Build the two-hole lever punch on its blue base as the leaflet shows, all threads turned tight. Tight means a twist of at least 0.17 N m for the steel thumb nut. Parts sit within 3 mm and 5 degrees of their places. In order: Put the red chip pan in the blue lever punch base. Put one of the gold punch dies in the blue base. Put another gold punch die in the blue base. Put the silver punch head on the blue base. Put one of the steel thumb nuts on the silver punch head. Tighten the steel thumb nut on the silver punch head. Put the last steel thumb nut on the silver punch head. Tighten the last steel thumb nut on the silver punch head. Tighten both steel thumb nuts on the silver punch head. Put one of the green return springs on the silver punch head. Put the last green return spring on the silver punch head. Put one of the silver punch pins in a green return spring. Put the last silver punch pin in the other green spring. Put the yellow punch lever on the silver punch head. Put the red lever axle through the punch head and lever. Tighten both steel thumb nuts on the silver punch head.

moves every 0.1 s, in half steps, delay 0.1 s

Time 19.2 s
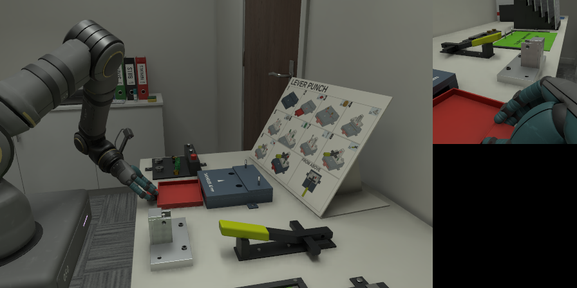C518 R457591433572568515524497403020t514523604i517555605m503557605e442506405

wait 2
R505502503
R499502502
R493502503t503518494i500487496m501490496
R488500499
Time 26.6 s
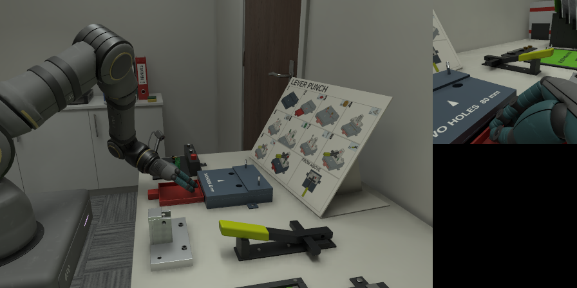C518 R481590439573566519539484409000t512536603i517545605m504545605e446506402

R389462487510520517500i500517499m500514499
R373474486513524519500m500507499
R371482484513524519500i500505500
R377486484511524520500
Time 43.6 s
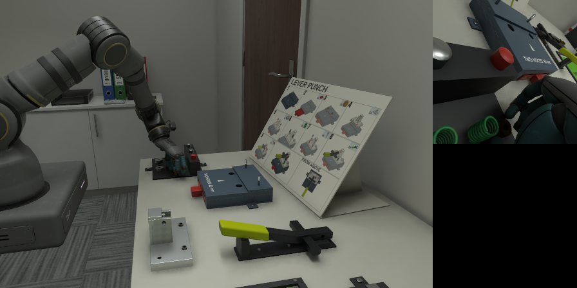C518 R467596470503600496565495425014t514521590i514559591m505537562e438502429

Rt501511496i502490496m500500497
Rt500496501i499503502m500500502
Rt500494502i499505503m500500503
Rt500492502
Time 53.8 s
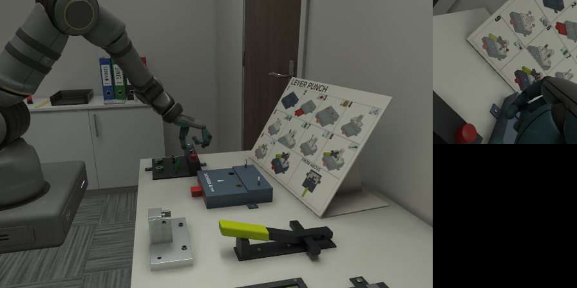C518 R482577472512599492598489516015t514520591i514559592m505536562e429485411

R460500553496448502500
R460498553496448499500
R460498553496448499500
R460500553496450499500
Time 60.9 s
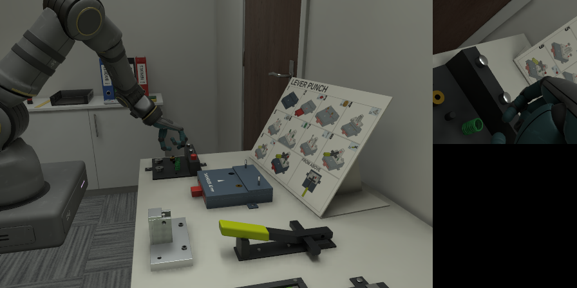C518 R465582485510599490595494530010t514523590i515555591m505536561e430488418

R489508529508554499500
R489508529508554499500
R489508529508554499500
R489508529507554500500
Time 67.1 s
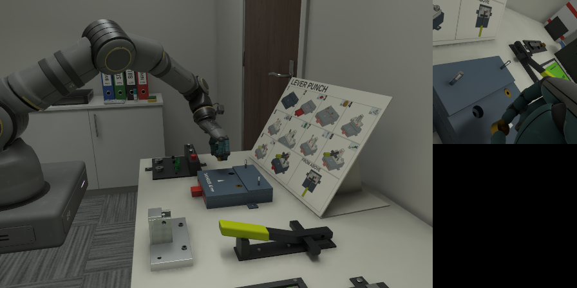C518 R501581456503600494547494412005t515526590i515551591m505536558e444505421

hold
R503514495
hold
hold
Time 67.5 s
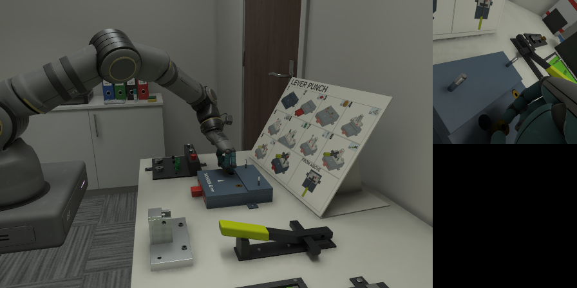C518 R504587452502600494543494410005t515526590i515551591m505536558e446509421

hold
R501502498
R502506497
R502508497499500502500
R502508497
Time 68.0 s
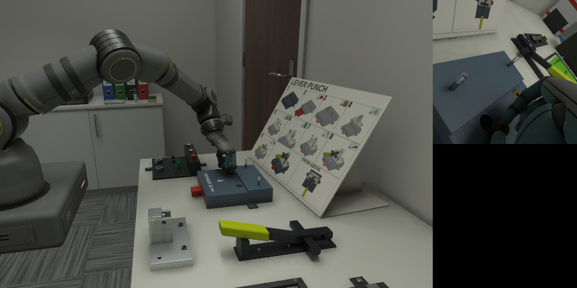C518 R504588452503600494544494410005t515526590i515551591m505536558e446509421

hold
hold
hold
R504498501496500509500
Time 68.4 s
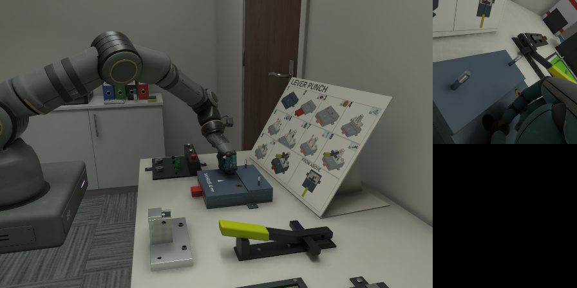C518 R504589452502600494544494410005t515526590i515551591m505536558e446510421

R508494503492500519500
R513494506487500525500
R515496506485500528500
R514500505488500524500
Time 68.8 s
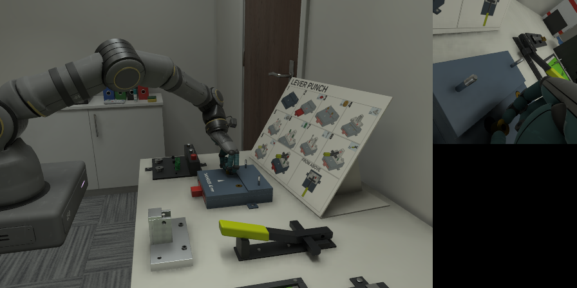C518 R505588452493599489544494410005t515526590i515551591m505536558e447514423

R510504503493500517500
R508504503496500509500
hold
R504500501
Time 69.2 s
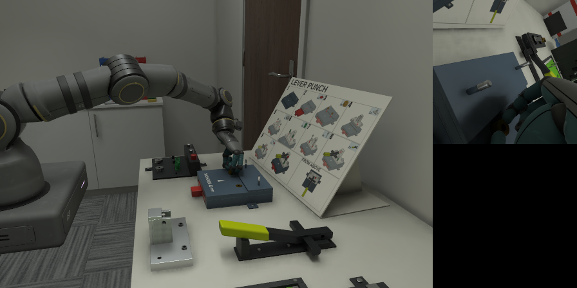C518 R506589453484598485545494411005t515526590i515551591m505536558e447522428

R503500500501500498500
R503500500505500489500
R500502497511500478500
R498502496514500470500
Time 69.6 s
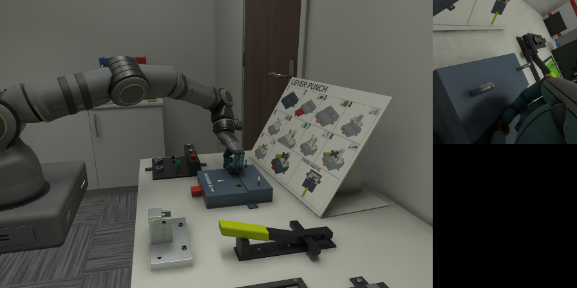C518 R507589453484598485545494411005t515526590i515551591m505536558e447523429

R495502497516500467500
R495502497
R497502498509500487500
hold
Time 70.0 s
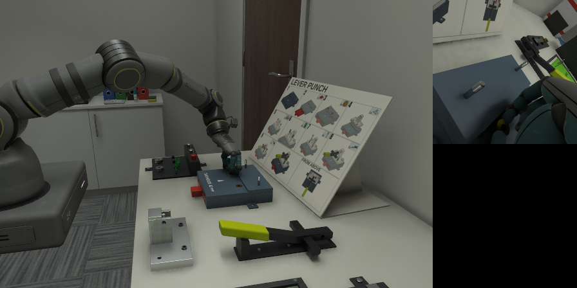C518 R507590453501600493544493410005t515526590i515551591m505536558e447514423

hold
R501500498500500500500
hold
Rt500501500i500499500
Rt501500500i500499500
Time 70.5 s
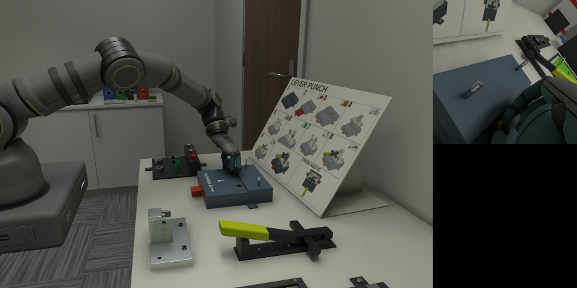C518 R507590453502600494544494410005t515526590i515551591m505536558e447513423

Rt500499500i500501500
Rt500498500i500502500
R498500499t500497500i500503500
Rt500496501i500503500
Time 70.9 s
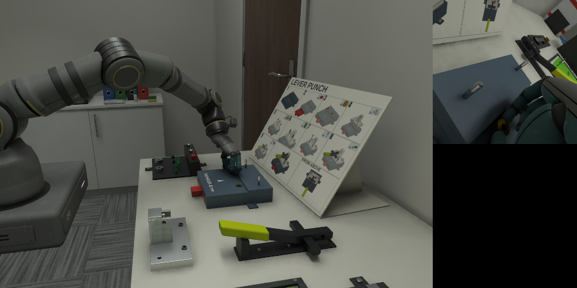C518 R507590453502600494544494410006t515525590i515552592m505536558e447513423

Ri499503500
Rt499497501
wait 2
Rt500498500
hold
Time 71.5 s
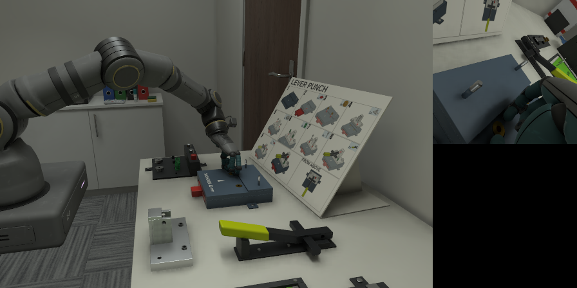C518 R507590453502600494544494410012t514522590i514556592m505536558e447513422

hold
R501482498
R501466498
R501454498t500500501m500500501
R501456498t500502501i500501500m500500502
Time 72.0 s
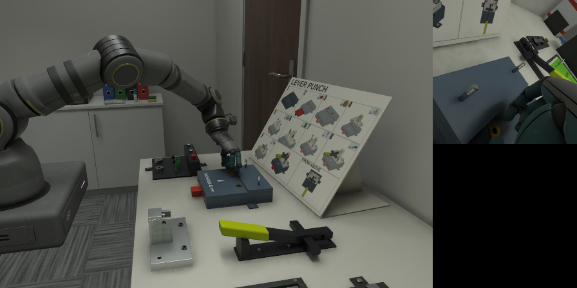C518 R507587453502600494544494410013t514521590i514556592m505536558e446512422

R501470498m500500503
Rm500500503
hold
Rm500500502
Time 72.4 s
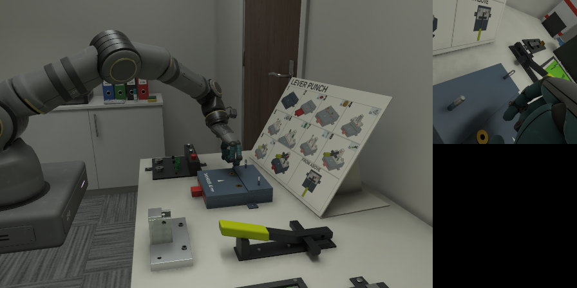C518 R507582453502600494544494410011t514522591i514556592m505536561e446510422

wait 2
Rt500499501i500501502
Rt501494507i500508509m499501510
Rt500483513i501520513m499512529
Rt501472512i504528511m499531540
Rt500473506m501549533
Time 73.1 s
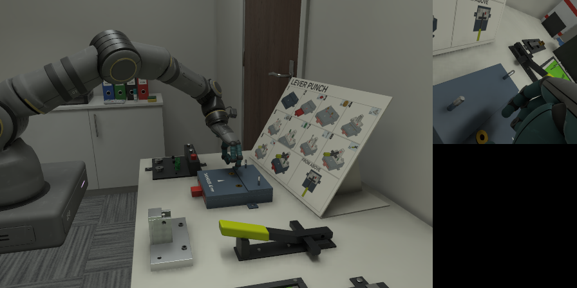C518 R507582453502600494544494410029t515513601i514570603m504539581e446509422

Rt498482500i502513499m501539516
Rt498491498i503505499m501528503
hold
hold
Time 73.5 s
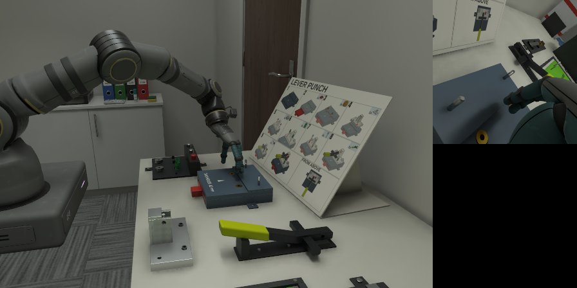C518 R507582453502600494544494410081t513490603i518588605m505585606e446509422

Rm500503500
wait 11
R488492465497504510500t500508502i500494501m500497500
R475488431495508521500t500514502i500488501m500491500
R463482393492514531500t500515501i500485501m500488500
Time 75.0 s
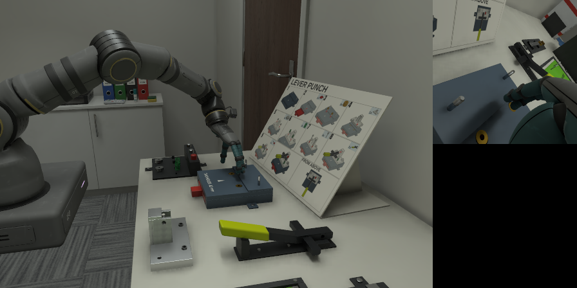C518 R507582453501600494543494410081t513490603i520588604m505589605e446509421

R456480373492516536500t500506500i500494500m500488500
R454478362491518540500t500503500i500495500m500495500
R452478358490518542500t500502500m500495500
R450478356490518542500t500505500i500498500m500499500
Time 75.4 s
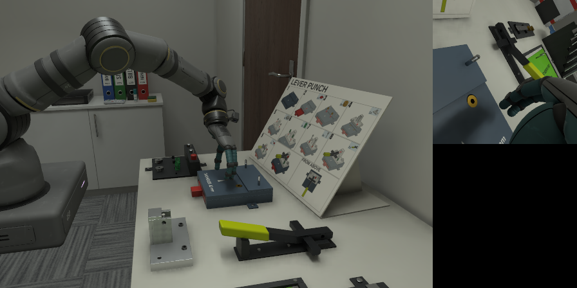C518 R500580435483598490537497407061t513502605i520576605m505577605e445503411

R450480356489518544500t500506500i500499500
R448480355490518545500t500501500m500499500
R450480356490518545500m500498500
R452480360491518540500
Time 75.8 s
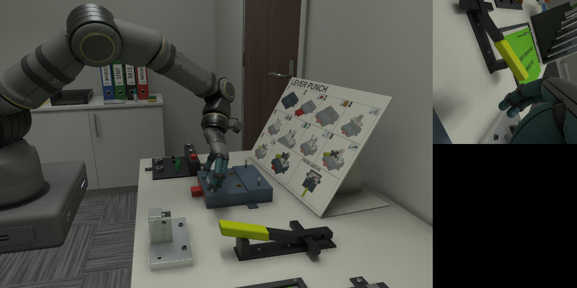C518 R491576413461591488528500404055t513507605i520574605m505575605e443499401

R453484369491516537500
R457494395494512530500
R462506426494508523500
R473510459
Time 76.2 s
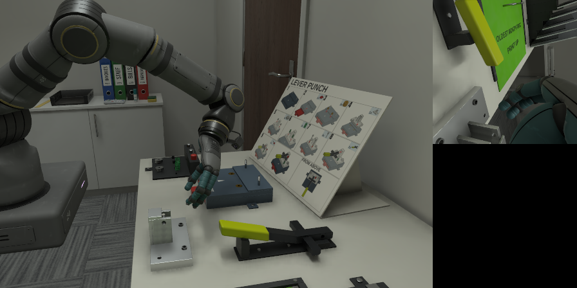C518 R483573392442580488520500402055t513506605i520574605m505574605e441497392

R485508480
hold
hold
hold
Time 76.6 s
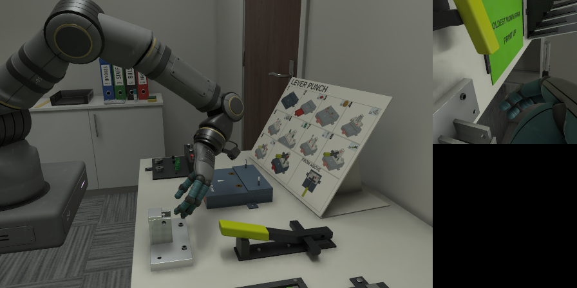C518 R480575387437577488518500402055t513506605i520574605m505574605e441497390

R490514497
R479528495502502501500
R469542492
R466544493
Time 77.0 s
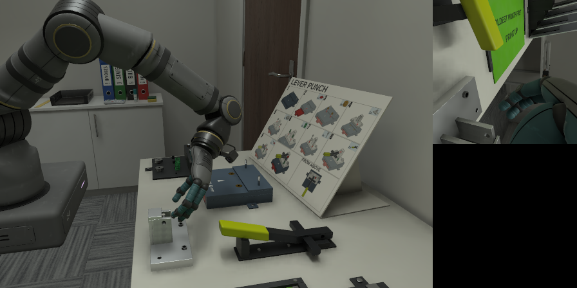C518 R478577386437577488518500402055t513506605i520574605m505574605e441497390

R467542494500500500500
R472534495
R481524496
hold
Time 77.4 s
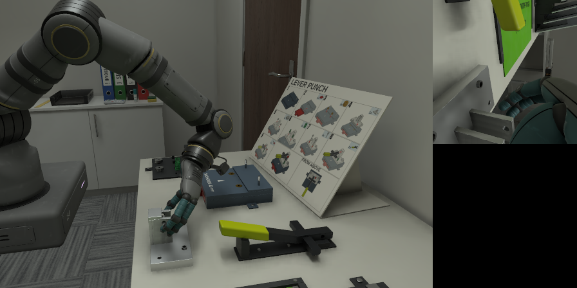C518 R473583385437577489517500402055t513506605i520574605m505574605e441497389

hold
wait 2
Rt500502500i500497500m500497500
Rt500504500i500495500m500495500
Rm500495500
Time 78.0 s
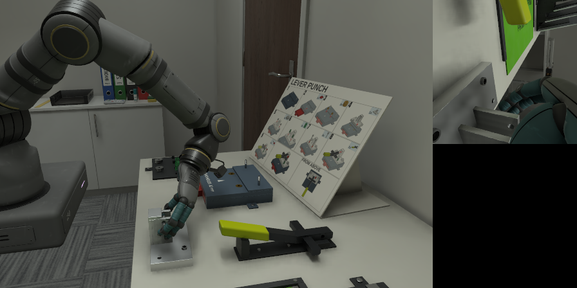C518 R472585385437577489517500402055t513506605i520574605m505573605e441497389

Rt500504500i500495500m500495500
Rt500504500i500495500m500495500
Rt500504500i500495500m500495500
Rt500504500i500495500m500495500
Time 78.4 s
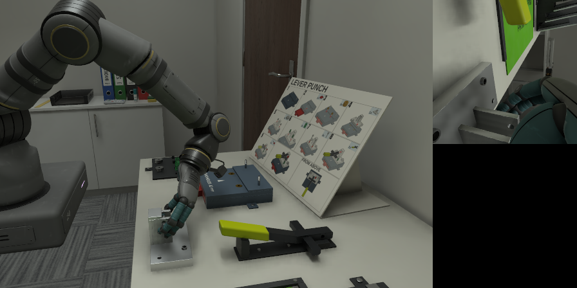C518 R472585385437577489517500402044t513510605i520567605m505567606e441497389

Rt500504500i500495500m500495500
Rt500504500i500495500m500495500
Rt500504500i500495500m500495500
Rt500505500i500495500m500499500
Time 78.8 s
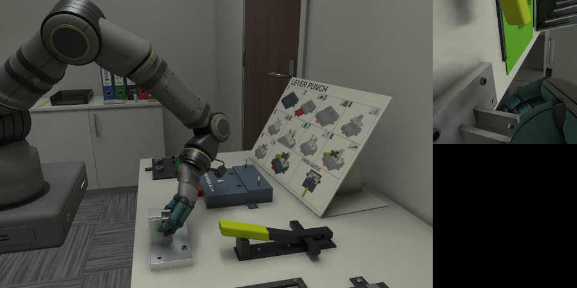C518 R472585385437577489517500402034t513515605i520561605m505561606e441497389

Rt500505500i501500500
Rt500506499i500496499m500496499
Rt501519495i499489497m500488496
Rt503531489i498482495m500482493
Rt503534486i497481494m499481492
R500494500t504535486i497480494m499481492
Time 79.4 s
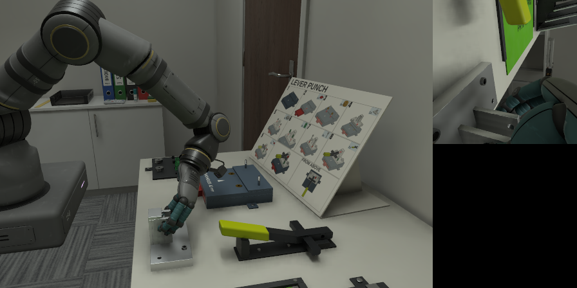C518 R472585385437577489517500402028t513519605i520559605m506559605e441497389

R505472503500506500500t504535485m499481492
R507450507500514500500
R515442513501528498500t503535485
R519454521502538497500
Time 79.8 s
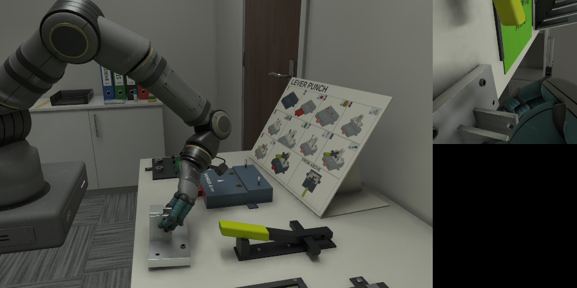C518 R472583385437577490516500401027t514519605i519559606m506558605e440496389

R524466525503548495500
R525478527503552495500
R523484526505552493500
R523486526505552493500
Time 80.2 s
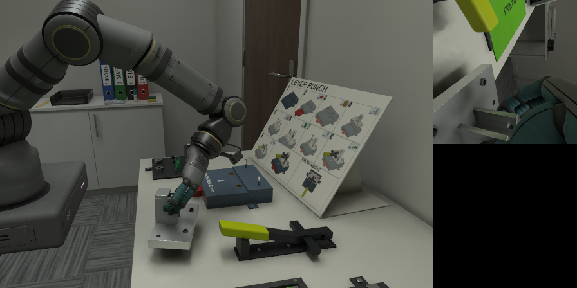C518 R476576390438578506492501400027t515519605i520559606m506558605e441498389

R523488526504552491500
R523488526504552491500
R520488527503552490500
R520488527503552490500
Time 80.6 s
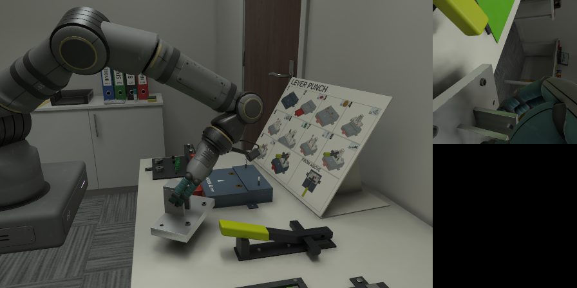C518 R479575394444580522468504405027t515519605i520559606m506558605e444502388

R520488527503552490500
R520488527503552490500
R520488527501552491500t500535485i498480493
R520488527500552490500e500506483
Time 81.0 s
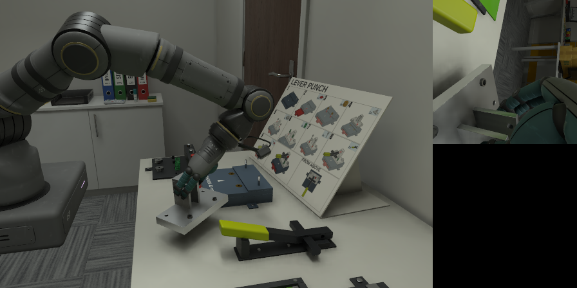C518 R483573399459583539441508420027t515519605i520559606m506558605e444503387

R519488528500554490500e498508472
R519488528499554492500e497512463
R521488529499554492500e495514462
R521488529497552493500e495516462
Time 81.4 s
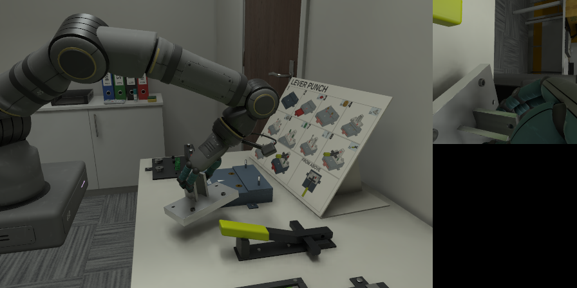C518 R487572404476584548421512440027t514519605i520559606m506558605e444505384

R521486532499552494500e495516462
R521486532499552494500e495516462
R520486534500554497500e494516464
R520486534500554497500e494518464
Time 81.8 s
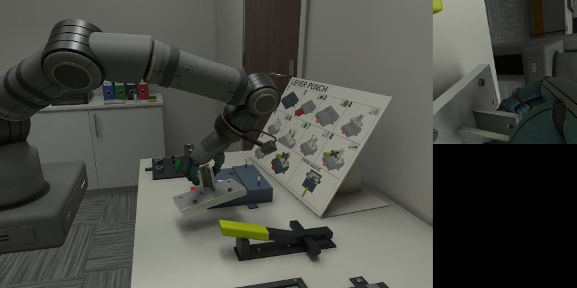C518 R491571409493585551408514465027t513519605i520559606m506558605e444507378

R522486535500554500500e494520467
R522486535500554500500e496524465
R524486535502554501500e494526467
R523488536502554501500e494528467
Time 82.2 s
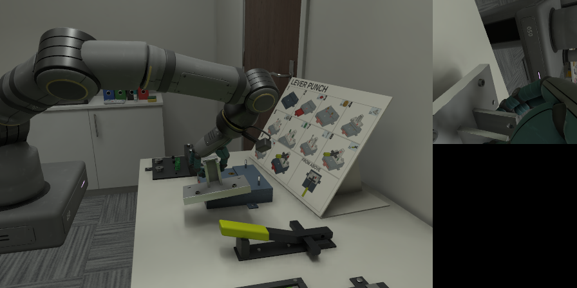C518 R495569415509586551401515493027t513519605i520558606m506558605e443510373

R523486536504552501500e496530468
R525486537506552502500e495530469
R525486537508552503500e495534469
R525486537509552504500e494536471
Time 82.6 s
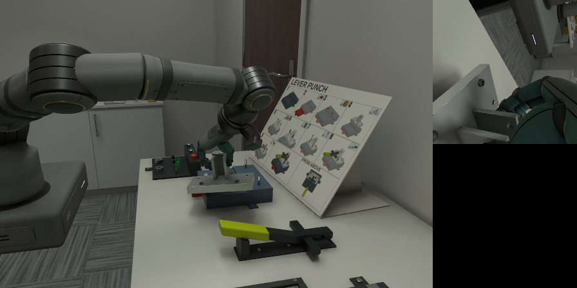C518 R499568421522585547403514521027t513519605i520558606m506558605e442515368

R525486537509552504500e494540471
R525486537510552503500e489538470
R525486540512552501500e491540471
R525486540514552500500e490534473
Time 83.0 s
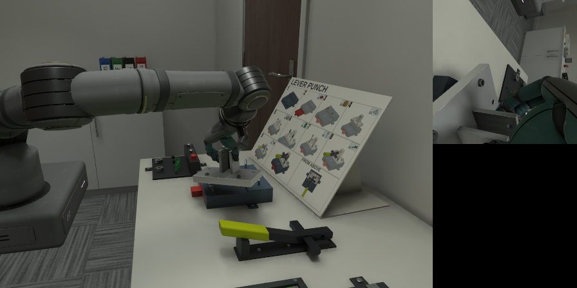C518 R504566426534584543413510548027t513519605i520558606m506558605e441521363

R525486540514552500500e486516478
R525486540516552499500t503535485e486500482
R525486540514552498500e484492484
R525486540512552496500e486486488
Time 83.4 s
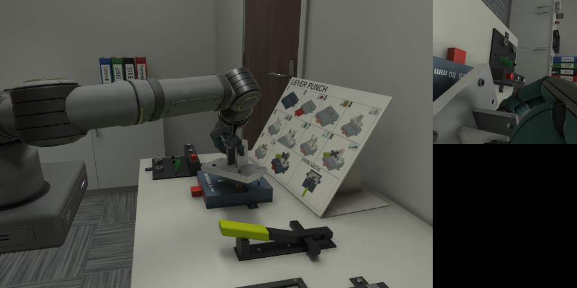C518 R508565433545581538430506571027t513519605i520558606m506558605e439525360

R524486539511552498500e487474494
R524488539510552497500
R524488539508552496500
R524492539505552496500
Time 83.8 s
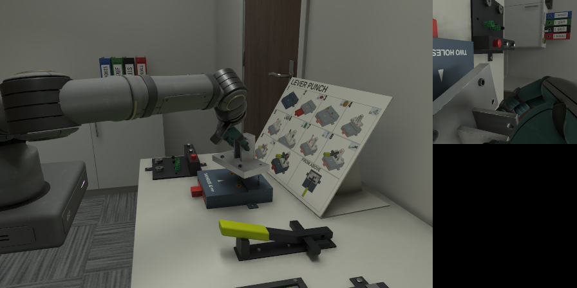C518 R513563439556578528453502588027t513519605i520558606m506558605e437522359

R520506534504546498500
R517518527501536498500
R510518517501522498500
hold
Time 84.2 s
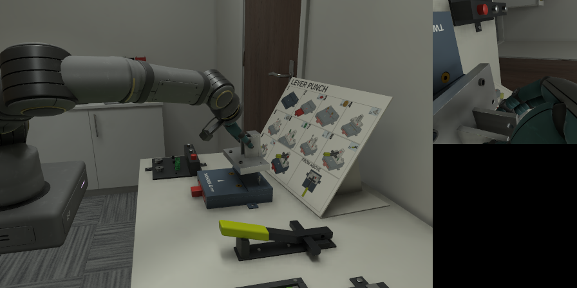C518 R517564444562577515477500597027t514519605i520558606m506558605e437513362

hold
R498498499500502500500
hold
hold
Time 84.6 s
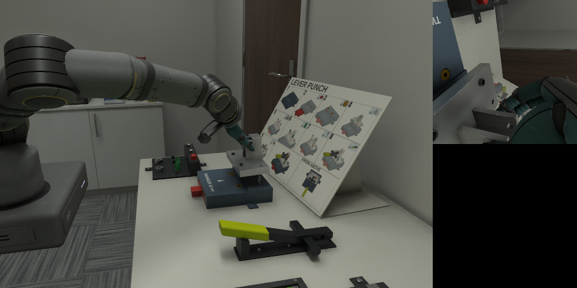C518 R518565445563576512481500598027t514519605i520558606m506558605e437511364

hold
R496502502498500503500
R495506504495498507500
R494506505494498508500
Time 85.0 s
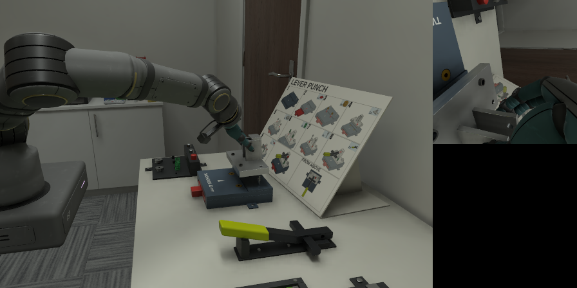C518 R517566445563577512482500598027t514519605i520558606m506558605e437511364

hold
hold
hold
hold
